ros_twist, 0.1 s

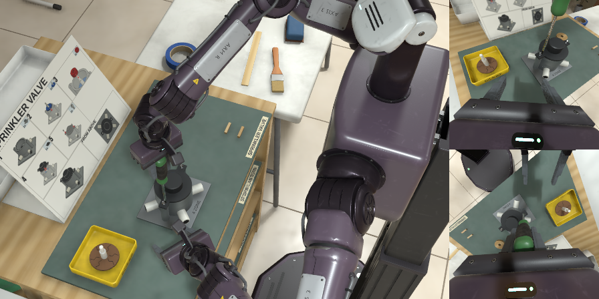R 491 115 258, 0 0 -100, 49 87 0, 29. L 423 218 130, 63 -43 -65, -57 -82 0, 76. Base. Camera 91 801 1434, 19 -55 -81, -94 -35 1

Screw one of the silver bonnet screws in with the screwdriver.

right_twist: {linear: {x: 0.001, y: -0.004, z: -0.011}, angular: {x: 0.00, y: 0.00, z: 0.00}}
right_gripper: {position: 0.000}
left_twist: {linear: {x: 0.000, y: 0.000, z: 0.000}, angular: {x: 0.00, y: 0.00, z: 0.00}}
left_gripper: {position: 0.076}
cmd_vel: {linear: {x: 0.000, y: 0.000}, angular: {z: 0.00}}
